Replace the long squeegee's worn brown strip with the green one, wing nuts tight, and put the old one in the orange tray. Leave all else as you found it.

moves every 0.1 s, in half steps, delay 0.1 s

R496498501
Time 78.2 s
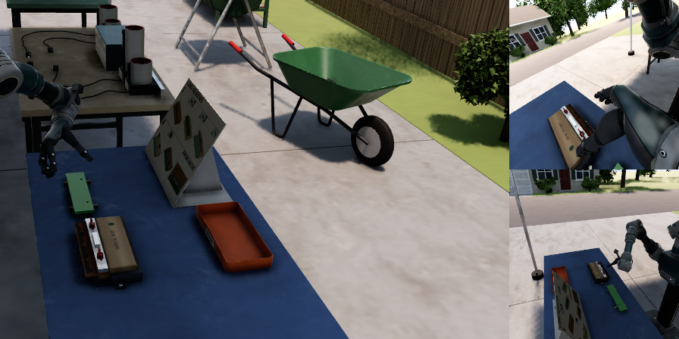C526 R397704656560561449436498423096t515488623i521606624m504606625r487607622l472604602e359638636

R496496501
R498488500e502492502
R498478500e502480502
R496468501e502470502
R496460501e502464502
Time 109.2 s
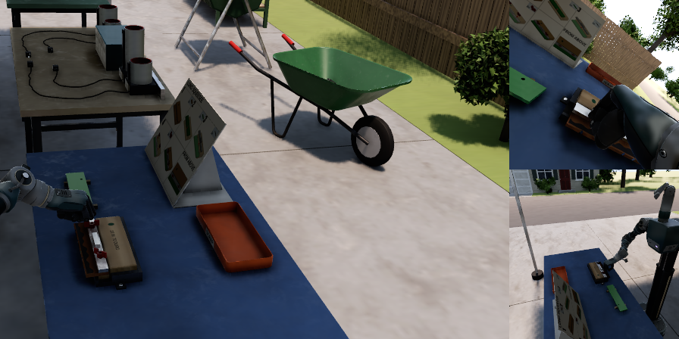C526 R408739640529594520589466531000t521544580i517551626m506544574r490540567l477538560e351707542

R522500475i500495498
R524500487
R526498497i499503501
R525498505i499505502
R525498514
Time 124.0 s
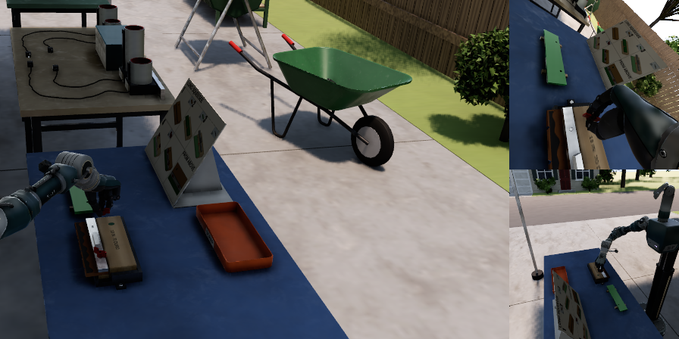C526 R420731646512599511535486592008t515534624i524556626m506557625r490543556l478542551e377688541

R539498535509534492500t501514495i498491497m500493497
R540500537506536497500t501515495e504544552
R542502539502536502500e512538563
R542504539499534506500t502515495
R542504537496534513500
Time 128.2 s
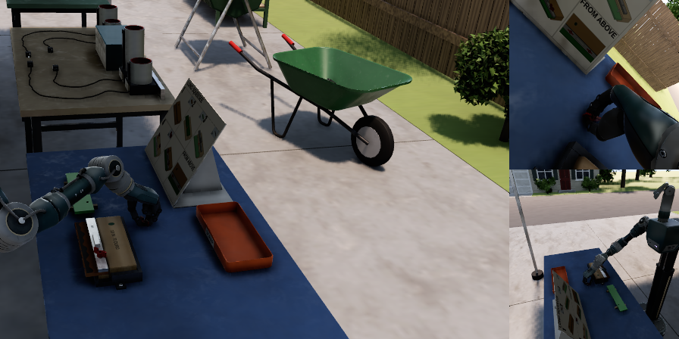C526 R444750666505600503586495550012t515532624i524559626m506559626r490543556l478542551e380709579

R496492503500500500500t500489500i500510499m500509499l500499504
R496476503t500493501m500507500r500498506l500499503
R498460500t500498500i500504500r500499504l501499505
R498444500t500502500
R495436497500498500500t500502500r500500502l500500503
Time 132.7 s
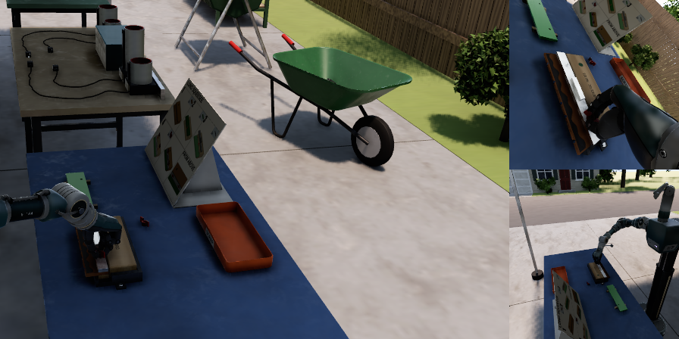C526 R425738605502600503550497586008t516535624i524558625m506556625r490540562l479540555e364668521

R498496500500466500500t500510497r500501497l500500498
R498496500500474500500
R496496503500488500500i499493498r500501498l500501498
Rt500511496r500501498
Rm500495497
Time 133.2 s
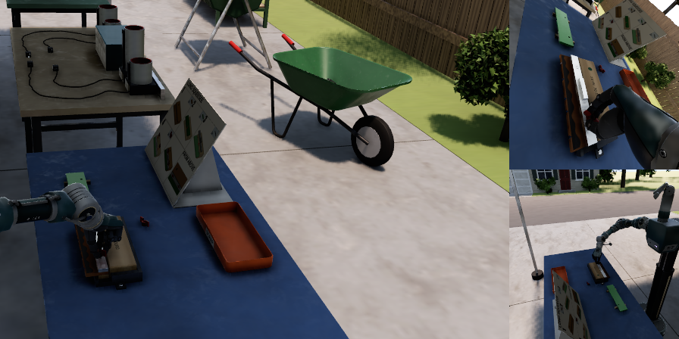C526 R425738605501600503532497595008t516535624i524558625m506556625r490541558l479540553e365669522

Rt500512496i498493497m500494497l500501499
R498490500r499501499
R498474500t500513496l500501499
R500466490501506494500r500501499
R505470475501516485500r500501499
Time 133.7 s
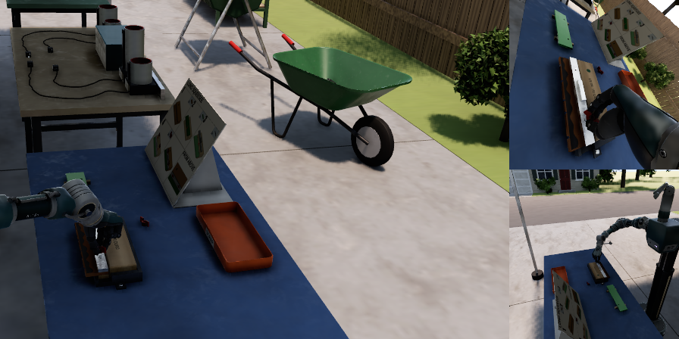C526 R425734605501600503532496595007t516535624i524558625m507556625r490542556l478542551e365668522

R509478460502522479500
R511486453503526475500
R513494449504528479500
R514498444504532489500t500514495i498492497
R517502442502534502500
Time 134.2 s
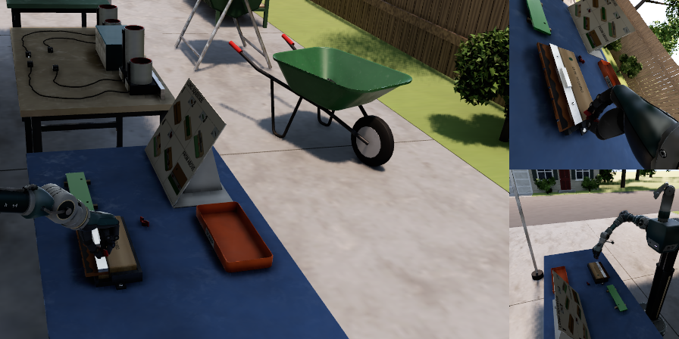C526 R430730592520598503551487585007t516535624i524558625m507556625r490543556l478542551e359652516

R520504445502532512500
R519512450504528520500
R519520452504526522500
R513530463504522520500
R508538478503514514500
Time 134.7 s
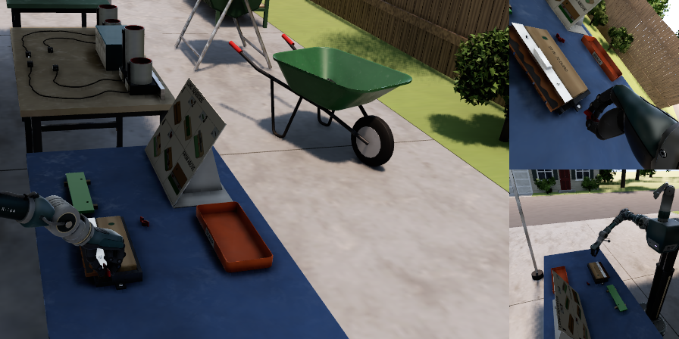C526 R435734578507600503574493567007t516535624i523558625m507556625r490543556l478542551e358647515

R502544489500508508500
R499546496
R496544501
R496538503
R496528503
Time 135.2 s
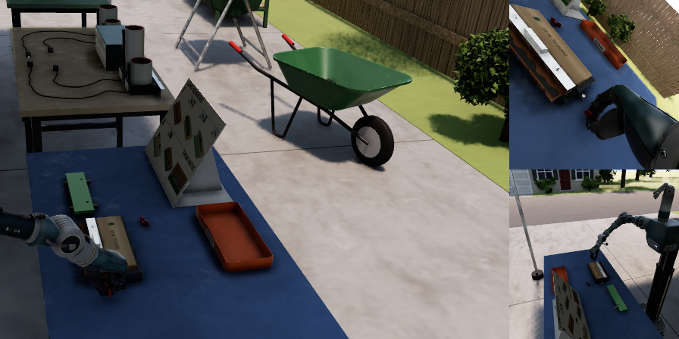C526 R436746575501600503577497564007t516535624i523558625m507556625r490543556l478542551e359656516

hold
hold
hold
Rt499514495
hold
R497498505
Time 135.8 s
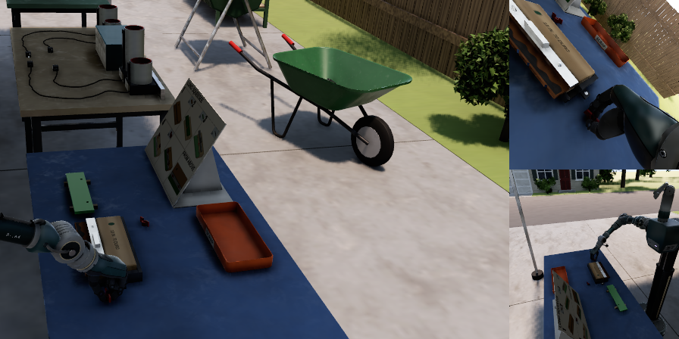C526 R436749575501600503577497564007t516535624i523558625m507556625r490543556l478542551e359659517

hold
hold
hold
R496500503
R496502503502500500500
R496504503
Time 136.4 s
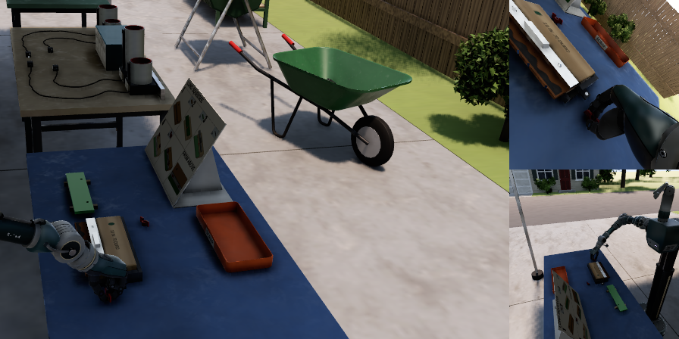C526 R436749576501600503577497564007t515535624i523558625m507556625r490543556l478542551e360659517

R496506503
R496506503
R496504501
R496498503
hold
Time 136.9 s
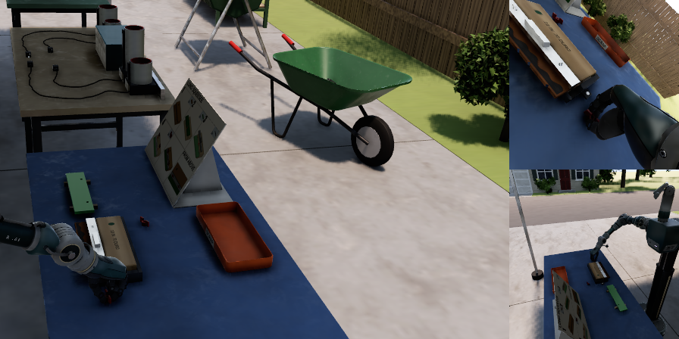C526 R435750576501600504577497564007t515535624i523558625m507557625r490543556l478542551e360660517

hold
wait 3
R498500500t500513496m499495498
Rt500506498i500497499m500498499
Rt500499500i500501500m501500500
R496498503m501501500
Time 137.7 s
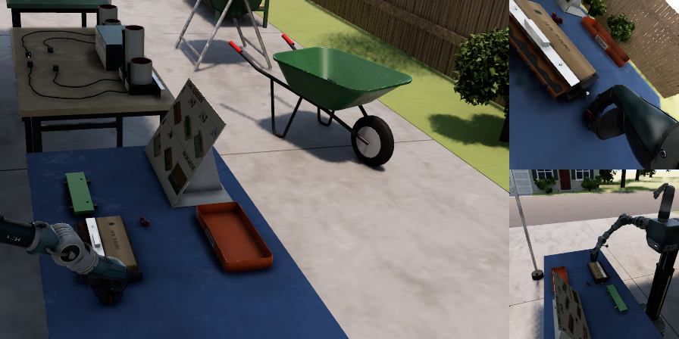C526 R436750576501600504577497564008t515535624i523558625m506557625r490543556l478542551e360660517

Rt500498500i499501500m500501500
R496496503t500498500i500502500m500502500
Rt500496500i500504500m500504500
R496492503t500492500i500508500m500510500r500499504l500498504
R496478503t500494500l500499503
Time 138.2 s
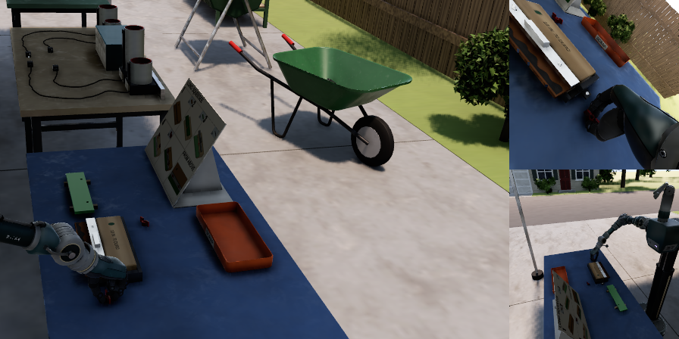C526 R436750576501600504577497564014t515532624i523561625m507560625r490543556l478542551e360660517

R496462503r500498507l501498506
R495446505500500498500t500499501r500500504l500500503
R493436507500502498500r500500504l500500503
R488436523501504494500r500500502l500500502
R483446538502506489500r500500502
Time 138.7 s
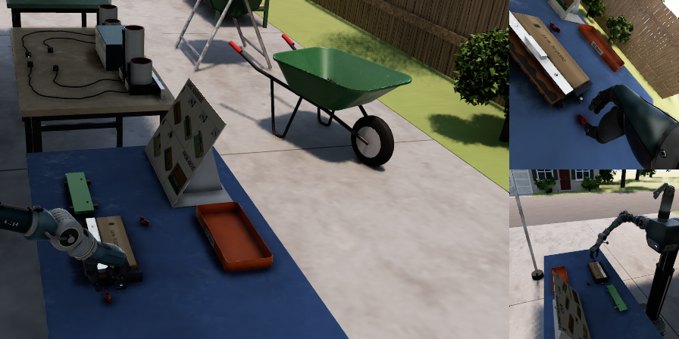C526 R435739576502600503577496563028t515525624i523568625m507569625r490541563l478540557e359651516

R479464549502510487500r500500502
R476480554501512485500l501500501
R474486556501512485500r500499501
R472488568501514485500
R468492588502518487500l500499501
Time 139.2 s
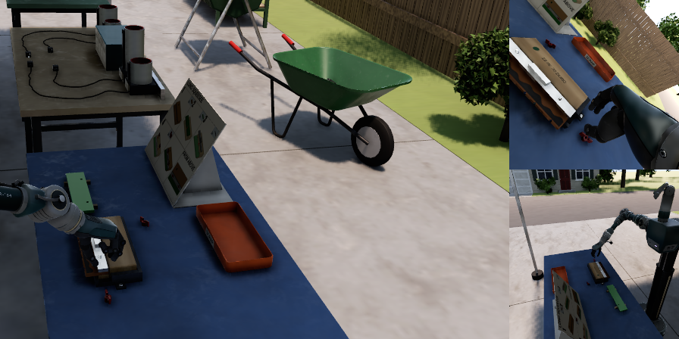C526 R431730588514599503582486556028t515526625i523568625m507569625r490541566l479540559e358648515

R467494602503522495500
R467496606501524508500
R468500598499522516500
R471504585500518520500
R477508563499512518500
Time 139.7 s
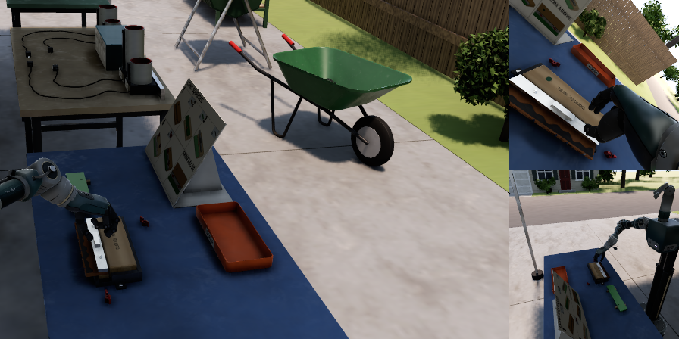C526 R423729613514599502591487539028t515526625i523568625m507569625r490540566l479539560e365676525

R484512542498508513500
R490512522499504506500
R496506509500502502500
hold
hold
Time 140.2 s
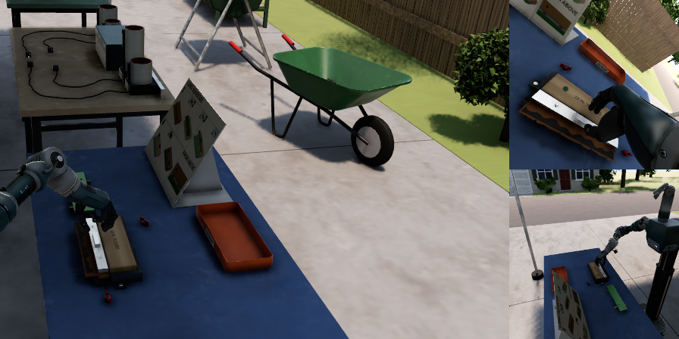C526 R419731623504600501594496533028t515526625i523568625m507569625r490540566l479539560e369688535

hold
hold
R498500500
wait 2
R498498500
hold
R498502500
R498518500
R498534500e494504499
R496534501498502502500e496504501
